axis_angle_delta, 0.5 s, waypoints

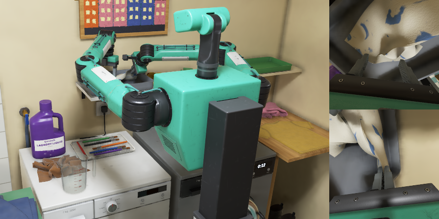R 805 -63 391, 77 1 -64, 64 0 77, 3. L 786 89 374, 1 1 -100, -70 -71 -1, 73. Base. Camera -1011 776 991, 80 -46 -38, -48 -88 5

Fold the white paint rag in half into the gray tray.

right position: 0.0 0.0 0.1; rotation: -0.24 -0.90 -0.35 0.1; gripper: 0.0
left position: 0.0 0.1 -2.6; rotation: -0.28 -0.90 -0.33 0.2
base: -0.1 0.0 0.0
